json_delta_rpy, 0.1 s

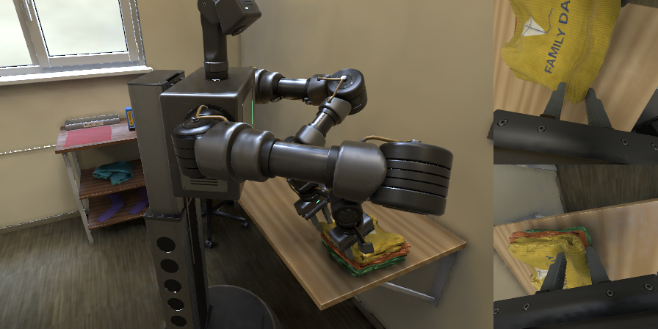R 449 -117 105, 29 27 -92, -78 -49 -39, 32. L 372 -5 105, 41 9 -91, -73 -57 -38, 32. Base. Camera 242 -822 723, -12 88 -45, 99 13 -1

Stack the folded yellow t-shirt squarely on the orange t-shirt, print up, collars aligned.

{"right": {"position": {"x": -0.6, "y": -0.5, "z": 1.6}}, "left": {"position": {"x": -0.5, "y": 0.0, "z": 1.2}}}
